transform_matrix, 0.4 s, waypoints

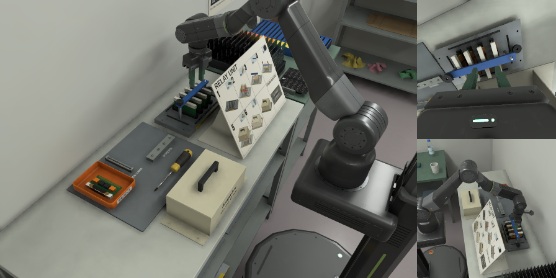R 680 -145 134, 0 0 -100, -24 -97 0, 40. Base. Camera 74 901 934, 34 -66 -68, -87 -50 5
matrix: 0.970 -0.242 -0.004 0.680 -0.242 -0.970 0.005 -0.145 -0.005 -0.004 -1.000 0.134; gripper: 0.040
base: 0.000 0.000 0.000

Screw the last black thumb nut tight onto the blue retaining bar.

matrix: 0.839 0.543 -0.008 0.680 0.543 -0.839 0.004 -0.193 -0.005 -0.008 -1.000 0.132
base: 0.000 0.000 0.001
